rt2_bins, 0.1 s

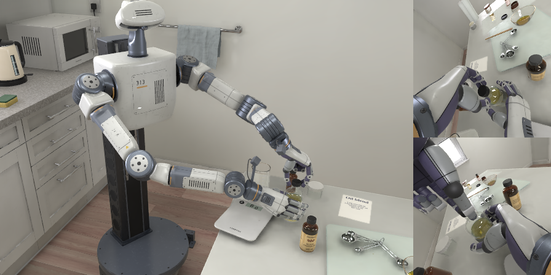R 714 184 70, 13 90 -42, 99 -14 0, 74, tips 15 3 125, 21 92 126, 4 92 125, -12 92 122, -28 94 108. L 713 180 145, 0 0 -100, -63 -77 0, 32, tips 15 -23 124, 23 -70 125, 7 -69 125, -10 -40 66, -21 -39 60. Base. Camera 1339 -783 844, -67 60 -44, 66 75 2

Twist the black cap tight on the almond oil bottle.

0 128 128 128 128 128 128 60 128 128 128 128 128 128 128 128 128 128 128 128 128 128 128 128 128 128 128 128 128 189 128 127 128 128 130 128 128 130 128 128 128 128 128 128 128 128 128 128
